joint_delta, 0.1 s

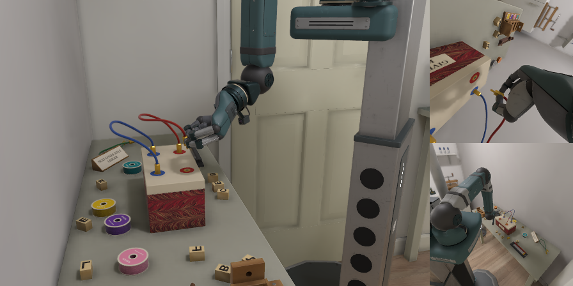R joints -78 68 111 -66 -85, 211 562 982, 73 58 -36, -66 74 -16, 0, tips 19 35 106, 19 57 108, 7 45 63. Torso joints 870. Base. Camera -278 1175 1241, 52 -79 -32, -84 -55 -2

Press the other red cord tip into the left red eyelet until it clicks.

R500500500501501499t500509495i502491495m500500500 B500500500
